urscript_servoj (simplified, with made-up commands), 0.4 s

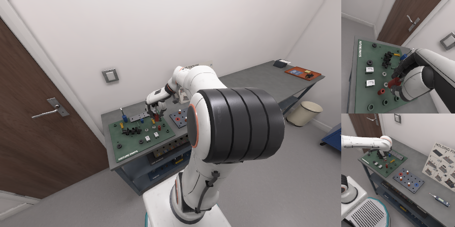R joints 24 -5 118 21 77 -118, 492 -41 150, 1 2 -100, 58 81 2, 18, tips 21 45 177, 35 83 178, 9 84 178, -14 61 79, -31 60 72. Torso joints 438. Base. Head -28 45. Camera 13 118 658, 63 -34 -70, -47 -88 0
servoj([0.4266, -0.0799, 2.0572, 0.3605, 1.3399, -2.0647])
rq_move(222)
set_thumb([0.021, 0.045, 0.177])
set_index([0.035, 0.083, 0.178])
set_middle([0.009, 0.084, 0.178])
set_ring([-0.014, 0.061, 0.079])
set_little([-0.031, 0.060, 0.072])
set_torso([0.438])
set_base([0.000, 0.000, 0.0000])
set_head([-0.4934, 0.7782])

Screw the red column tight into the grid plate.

servoj([0.5973, 0.1520, 1.7956, 0.1510, 1.6704, -2.4418])
rq_move(250)
set_thumb([0.025, 0.071, 0.168])
set_index([0.032, 0.069, 0.173])
set_middle([0.009, 0.073, 0.173])
set_ring([-0.015, 0.060, 0.079])
set_base([0.000, 0.000, -0.0001])
set_head([-0.4918, 0.7779])
